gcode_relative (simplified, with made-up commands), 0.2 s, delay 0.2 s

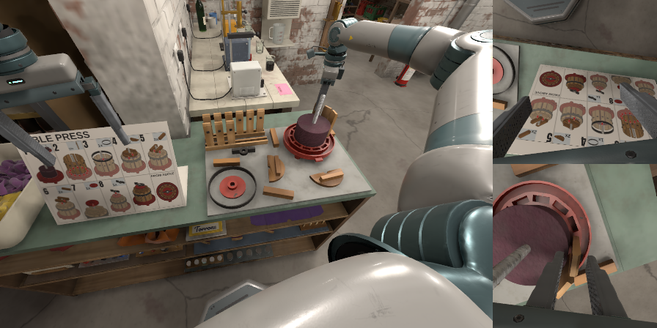R 614 -615 172, 0 0 -100, 69 -72 0, 33. L 520 143 334, 0 0 -100, 0 100 0, 128. Base. Camera 125 -36 610, 58 -28 -76, -44 -90 0

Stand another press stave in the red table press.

T1 G91 G1 X8.3 Y36.3 Z11.3 A0.0 B-0.3 C-14.6 S32.8
